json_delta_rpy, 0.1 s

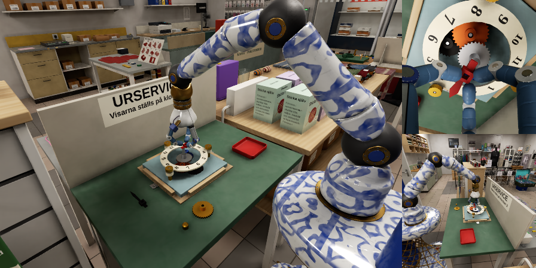R 556 146 113, 0 0 -100, 100 1 0, 16, tips 0 -19 133, 13 8 132, -13 7 132. Base. Camera 11 580 549, 63 -60 -49, -70 -72 -2

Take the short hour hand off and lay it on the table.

{"arm": {"position": {"x": -22.1, "y": -0.7, "z": -2.8}, "rotation": {"roll": 0.1, "pitch": 0.3, "yaw": 0.0}, "grip": 0.01, "thumb": {"thumb_x": 0.0, "thumb_y": 0.0, "thumb_z": -1.0}, "middle": {"middle_x": 0.0, "middle_y": 0.0, "middle_z": 1.0}}}
